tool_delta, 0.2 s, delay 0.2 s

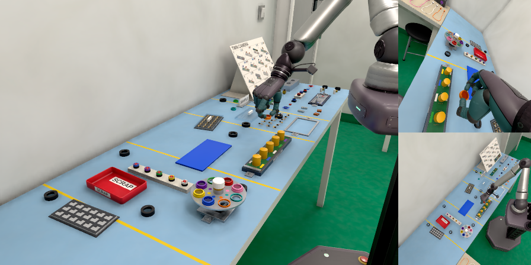R 227 390 998, -2 100 -2, -80 -3 -60, 12, tips 18 28 107, 18 64 108, 7 45 63, -10 43 56, -22 42 51. Base. Camera 517, 0 41 91, 100 0 0

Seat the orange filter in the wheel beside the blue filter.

R567623504499502447488t500504497i501494498m500499501r500500500l501500500
